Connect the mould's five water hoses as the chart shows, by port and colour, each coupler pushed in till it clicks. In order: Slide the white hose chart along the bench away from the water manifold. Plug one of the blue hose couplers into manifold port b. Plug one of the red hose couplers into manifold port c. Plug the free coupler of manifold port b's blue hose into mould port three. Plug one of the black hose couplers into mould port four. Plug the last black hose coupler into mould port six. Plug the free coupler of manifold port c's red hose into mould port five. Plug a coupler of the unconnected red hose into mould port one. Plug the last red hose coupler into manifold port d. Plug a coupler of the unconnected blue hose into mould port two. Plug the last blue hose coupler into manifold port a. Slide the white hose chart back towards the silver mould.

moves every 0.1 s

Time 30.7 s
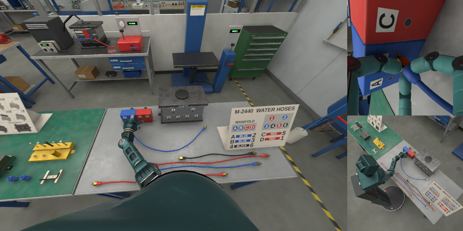C551 R424679381481559578482576438016t500486636i515509635m485509635e474638278

R499498510i484496489m516497489
R499498513i484496489m516497489
R499498514t500506495i488493493m512493493
R499499516i488493492
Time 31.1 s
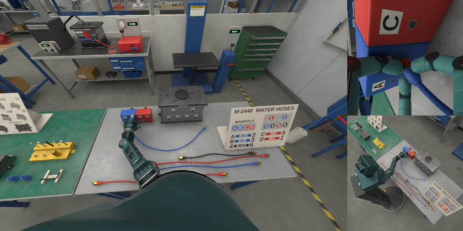C551 R424678384481557580481578440015t500488634i516509635m485509635e472636282

R498499518t500503497
R499500519m512493493
R499500520
R499501519
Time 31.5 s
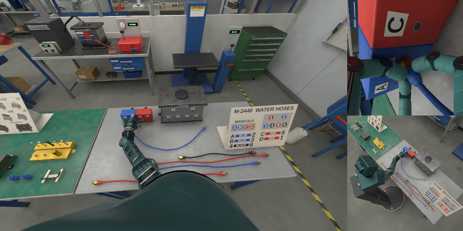C550 R423678386481556580481578441011t500494627i517510636m485508634e470634285

Rt500496505
hold
hold
R499502512
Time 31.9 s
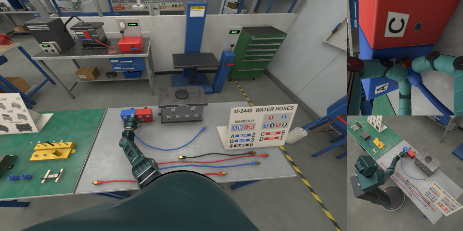C550 R423678386481556581481579441011t500494627i517510636m485508634e470634285

R500502507
R500501502
R501501498
R502502496
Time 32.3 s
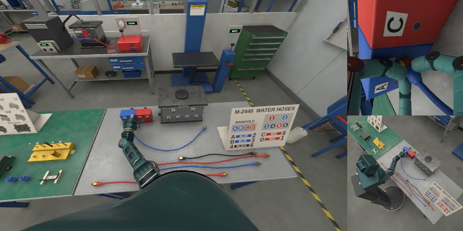C551 R424678383481556580481578441011t500493629i516509637m486508636e472636279

R502501494t500497503i487492490
Rt500498502
R500501496
hold
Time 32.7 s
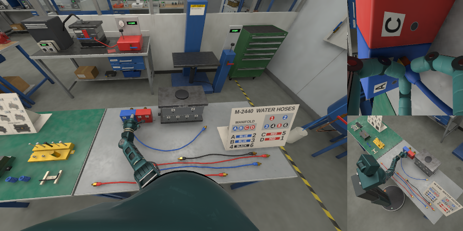C551 R424678382481557580481578440012t500491631i515509636m486508636e473637278

hold
R500501498i490494493m509495493
R500501499i497498498m503498498
R500500499i501500500m499500500
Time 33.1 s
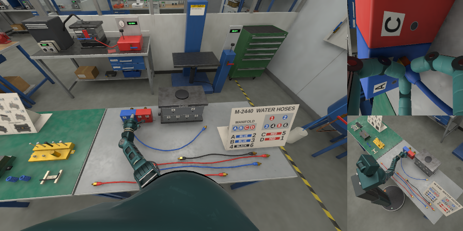C551 R424678382481557580481578440012t500491631i515509637m485508636e473636279

Rt500498500i501501500m499501500
Rt500497500i502501500m498501500
Rt500497500i502501499m498501499
R500499498t500492503i505503500m495503500
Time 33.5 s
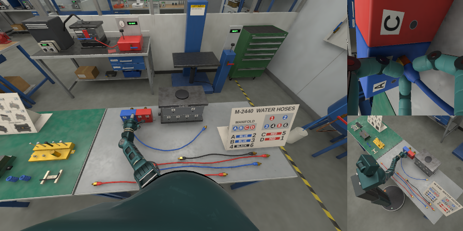C551 R424678382481557580481578440018t500488631i518511637m483510636e473637279

R502496496t500486505i507504499m494503500
R504489491t500484506i505503500
R505483488t500486504i501500500
R503489491t500495502
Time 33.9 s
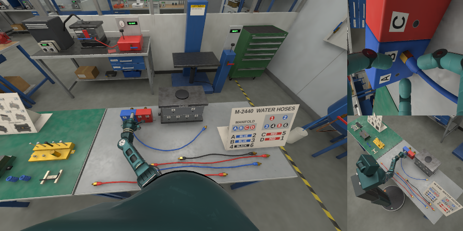C551 R425673378481557580481577440038t500471637i523513636m478513636e476640274

R501496497t500502500
Rt500504499
Rt500503499
hold
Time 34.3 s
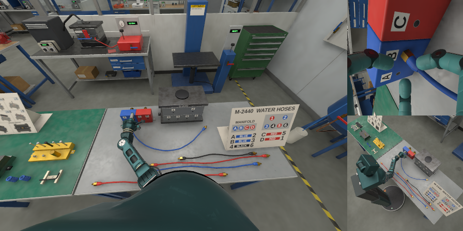C551 R425673378481557580481578440035t500474636i522513636m478513636e477640273

hold
R502494497500499499500
R504488495501496498500
R509486492503488496500
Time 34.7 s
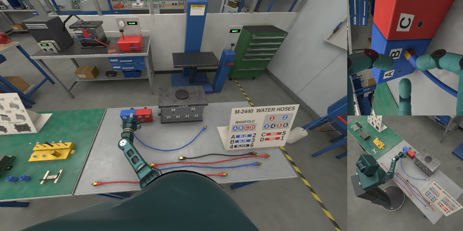C551 R426670377478557579486579440035t500474636i522513636m478513636e479642272

R513486489505481495500
R517488485507478495500
R518491483506478496500
R515497485503482497500
